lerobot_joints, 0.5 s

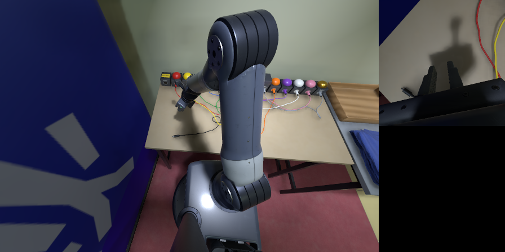R joints -26 40 100 29 26 -62, 460 244 87, 16 31 -94, 89 -45 0, 24. Torso joints 498. Base. Head 5 62. Camera 5 160 729, 47 4 -88, 9 -100 0
{"j1.pos": -25.5, "j2.pos": 40.3, "j3.pos": 100.0, "j4.pos": 29.1, "j5.pos": 26.3, "j6.pos": -62.4, "grip.pos": 22, "t1.pos": 498.0, "forward.pos": 0.0, "left.pos": 0.0, "turn_left.pos": 0.0, "pan.pos": 5.0, "tilt.pos": 61.9}

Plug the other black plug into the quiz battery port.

{"j1.pos": -31.6, "j2.pos": 38.4, "j3.pos": 113.1, "j4.pos": 43.9, "j5.pos": 27.3, "j6.pos": -106.1, "grip.pos": 22, "t1.pos": 498.1, "forward.pos": 0.2, "left.pos": 0.0, "turn_left.pos": 0.0, "pan.pos": 5.0, "tilt.pos": 61.9}
